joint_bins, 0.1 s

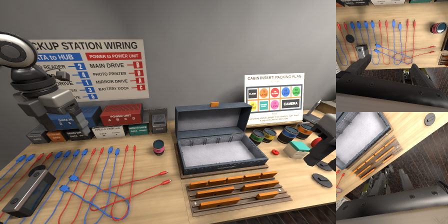R joints 67 76 -45 121 98 -113 52, 335 -336 252, 0 0 -100, -14 -99 0, 39. L joints 143 80 -123 120 107 -102 39, 330 351 273, 0 0 -100, 0 -100 0, 110. Torso joints 464. Base. Head 9 34. Camera 127 13 506, 82 12 -57, 15 -99 0

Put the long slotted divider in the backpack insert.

125 124 125 130 123 132 145 44 128 128 128 128 128 128 128 255 128 128 128 128 128 128
